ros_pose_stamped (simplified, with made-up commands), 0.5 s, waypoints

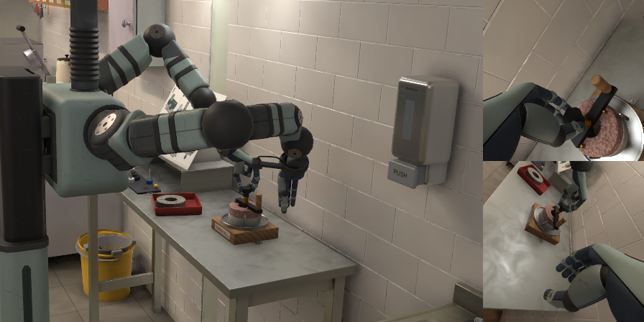R 450 -259 922, -1 1 -100, 50 87 0, 30, tips 12 18 104, 18 60 106, 3 61 105, -10 61 102. L 502 15 882, 0 0 -100, -99 15 0, 18, tips 20 -23 104, 17 -58 106, 0 -49 103, -8 -35 47. Base. Camera -336 -1463 1394, 47 85 -25, 88 -47 5
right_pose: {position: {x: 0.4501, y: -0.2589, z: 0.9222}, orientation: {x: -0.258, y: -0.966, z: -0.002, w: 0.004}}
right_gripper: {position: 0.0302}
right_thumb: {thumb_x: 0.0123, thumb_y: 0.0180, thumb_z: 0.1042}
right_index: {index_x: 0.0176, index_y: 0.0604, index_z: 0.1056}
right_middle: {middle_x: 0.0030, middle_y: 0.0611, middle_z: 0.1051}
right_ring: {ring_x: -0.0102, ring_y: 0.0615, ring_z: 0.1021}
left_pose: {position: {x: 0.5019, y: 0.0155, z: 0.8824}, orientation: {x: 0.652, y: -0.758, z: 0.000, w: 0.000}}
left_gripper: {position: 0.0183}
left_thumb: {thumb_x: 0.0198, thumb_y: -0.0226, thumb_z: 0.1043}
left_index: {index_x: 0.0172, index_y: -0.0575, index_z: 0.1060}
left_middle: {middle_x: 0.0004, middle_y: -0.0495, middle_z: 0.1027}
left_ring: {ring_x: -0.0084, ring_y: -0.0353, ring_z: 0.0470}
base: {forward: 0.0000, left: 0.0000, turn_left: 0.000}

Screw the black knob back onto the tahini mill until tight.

right_pose: {position: {x: 0.4500, y: -0.2587, z: 0.9223}, orientation: {x: -0.258, y: -0.966, z: -0.002, w: 0.004}}
right_gripper: {position: 0.0300}
right_thumb: {thumb_x: 0.0124, thumb_y: 0.0178, thumb_z: 0.1042}
right_index: {index_x: 0.0181, index_y: 0.0605, index_z: 0.1055}
right_middle: {middle_x: 0.0030, middle_y: 0.0610, middle_z: 0.1051}
right_ring: {ring_x: -0.0102, ring_y: 0.0616, ring_z: 0.1021}
left_pose: {position: {x: 0.5020, y: 0.0138, z: 0.8826}, orientation: {x: 0.549, y: -0.836, z: -0.002, w: 0.005}}
left_gripper: {position: 0.0013}
left_thumb: {thumb_x: 0.0151, thumb_y: -0.0626, thumb_z: 0.0821}
left_index: {index_x: 0.0159, index_y: -0.0295, index_z: 0.0931}
left_middle: {middle_x: 0.0045, middle_y: -0.0409, middle_z: 0.0990}
left_ring: {ring_x: -0.0084, ring_y: -0.0356, ring_z: 0.0468}
base: {forward: 0.0002, left: -0.0001, turn_left: 0.000}
